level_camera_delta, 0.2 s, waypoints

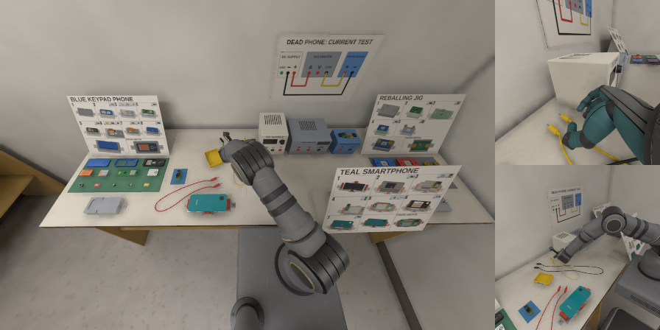R -8 663 616, -15 63 76, 98 -2 20, 15, tips 14 20 90, 14 57 91, 5 37 62. Base. Camera 736, 0 82 57, 100 0 0

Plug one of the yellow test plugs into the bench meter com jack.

R506546528500501502501t500501500i500502500m500500500 B500499500
